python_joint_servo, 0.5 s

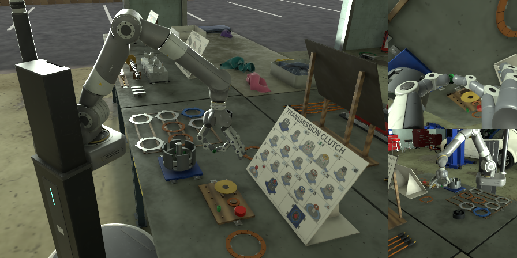R joints 60 22 13 107 -39 65 18, 344 -414 914, -19 -10 -98, 34 -94 4, 5, tips 0 -17 158, 30 110 168, 0 11 160, -30 111 168. Torso joints 672. Base. Camera -612 -1086 1601, 69 57 -45, 64 -77 0
arm.servo_j([1.046, 0.391, 0.231, 1.873, -0.672, 1.137, 0.307])
arm.gripper.move(0.005)
arm.move_thumb(0.000, -0.017, 0.158)
arm.move_index(0.030, 0.110, 0.168)
arm.move_middle(0.000, 0.011, 0.160)
arm.move_ring(-0.030, 0.111, 0.168)
torso.move(0.672)
base.move(0.000, 0.000, 0.000)

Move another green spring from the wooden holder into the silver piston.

arm.servo_j([1.059, 0.354, 0.247, 1.876, -0.635, 1.146, 0.258])
arm.gripper.move(0.000)
arm.move_thumb(0.000, -0.016, 0.157)
arm.move_index(0.030, 0.109, 0.169)
arm.move_middle(0.000, 0.008, 0.159)
arm.move_ring(-0.030, 0.110, 0.168)
